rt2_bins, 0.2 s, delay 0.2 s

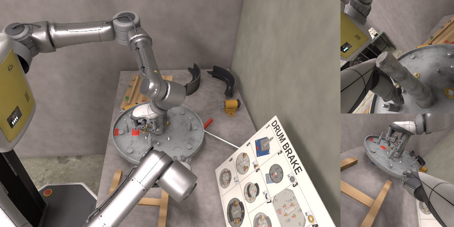R 632 -201 80, 0 1 -100, 18 98 1, 39, tips 31 105 101, 29 155 105, 5 165 110, -19 156 105. L 531 40 116, 0 0 -100, 95 -32 0, 6, tips 17 -35 123, 18 -68 124, 7 -48 73, -11 -45 64. Base. Camera 588 -667 804, 4 76 -65, 100 -5 0

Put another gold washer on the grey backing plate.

0 128 128 128 128 128 128 161 128 128 128 128 128 128 128 128 128 128 128 128 130 128 116 128 128 128 255 128 128 128 128 128 128 128 128 128 128 128 128 128 128 128
